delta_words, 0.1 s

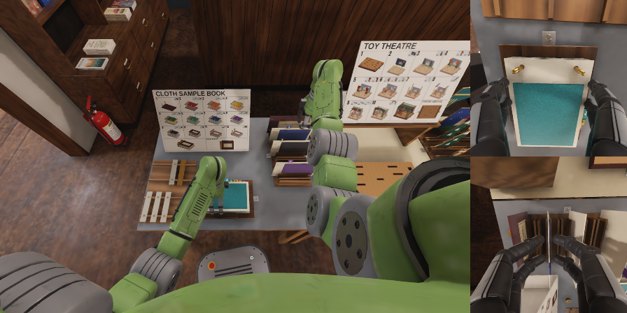R 304 674 559, 0 100 0, 1 0 -100, 12, tips 18 -14 147, 18 14 147, -18 14 146, -18 -14 147. L -76 803 271, -2 100 0, 0 0 100, 124, tips 18 70 148, 18 -70 147, -18 -70 147, -18 69 148. Base. Head -10 60. Camera 1648, 0 87 50, 100 0 0

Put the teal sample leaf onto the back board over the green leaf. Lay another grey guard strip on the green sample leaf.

R right 0 close 1i500500500m500500501r500500500 L down 7 near 1 tipaway 0 close 15t500473504i500542505m500542505r500457504 B500500500
